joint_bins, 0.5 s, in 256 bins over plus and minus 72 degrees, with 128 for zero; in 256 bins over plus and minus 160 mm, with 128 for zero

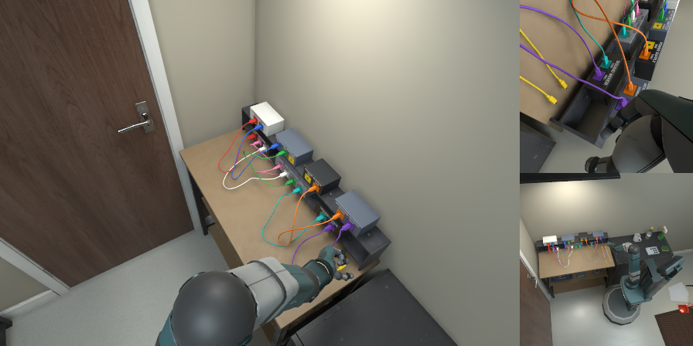R joints 81 21 129 -28 -74, 121 -548 174, -47 -68 -56, 86 -50 -12, 17, tips 15 24 124, 15 69 125, 6 43 74. Torso joints 619. Base. Camera -18 -142 977, 54 -35 -76, -52 -86 3

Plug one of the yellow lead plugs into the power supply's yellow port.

132 163 116 99 140 44 128 128 128 128 128 128 128 128 128 128 128 128 128
